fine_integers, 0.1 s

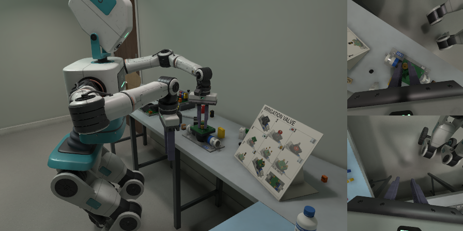R 345 -311 147, 0 0 -100, -17 99 0, 39. L 520 12 114, 0 1 -100, -94 34 0, 19. Base. Camera 324 -1125 616, 4 93 -36, 100 -5 -2
34509,-31053,14705,-2652,31269,-10,3914,51997,1188,11367,-18045,25693,82,1890,0,0,0

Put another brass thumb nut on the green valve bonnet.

34509,-31049,14707,-2653,31268,-11,3914,51997,1189,10467,-18042,25696,61,1396,0,3,-3
